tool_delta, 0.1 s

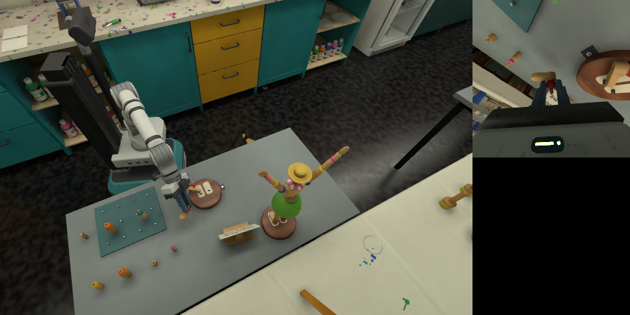R -182 861 371, 34 76 -55, 33 45 83, 19. Base. Camera 1662, 1 82 57, 100 -1 0

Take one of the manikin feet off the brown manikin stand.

R505487515495495532481
